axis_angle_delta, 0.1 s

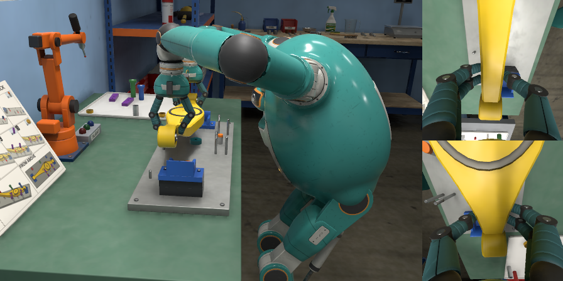R 404 -145 919, -1 -2 -100, 100 2 -1, 49, tips 0 -34 145, 12 36 146, -12 30 146. L 396 276 970, 0 1 -100, -100 -2 0, 30, tips 0 23 145, 12 -24 147, -12 -23 146. Base. Camera 214 1334 1330, 7 -94 -34, -100 -8 3

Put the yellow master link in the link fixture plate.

right position: -2.8 0.2 -0.3; rotation: 0.99 0.16 -0.03 0.6; gripper: 3.4; thumb: 0.0 2.8 -1.0; index: 0.0 -2.3 -0.5; middle: 0.0 -2.0 -0.6
left position: -2.9 -0.6 -0.6; rotation: -0.49 0.52 -0.71 0.6; gripper: 1.5; thumb: 0.0 -2.5 -1.2; index: 0.0 2.2 -0.7; middle: 0.0 1.9 -0.7
base: 0.0 0.0 0.0
